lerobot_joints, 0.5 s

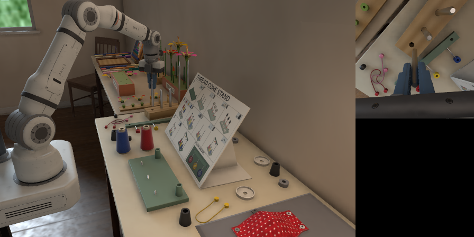R joints -31 32 82 0 67 -15, 572 310 167, 0 0 -100, 73 -69 0, 11. Torso joints 393. Base. Camera 159 -901 576, 37 83 -41, 91 -41 1
{"j1.pos": -31.2, "j2.pos": 31.9, "j3.pos": 81.5, "j4.pos": 0.0, "j5.pos": 66.6, "j6.pos": -15.4, "grip.pos": 10, "t1.pos": 393.3, "forward.pos": 0.0, "left.pos": 0.0, "turn_left.pos": 0.0}

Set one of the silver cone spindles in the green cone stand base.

{"j1.pos": -20.1, "j2.pos": 19.1, "j3.pos": 95.5, "j4.pos": -0.3, "j5.pos": 65.2, "j6.pos": -39.5, "grip.pos": 6, "t1.pos": 393.3, "forward.pos": 0.1, "left.pos": 0.0, "turn_left.pos": 0.0}
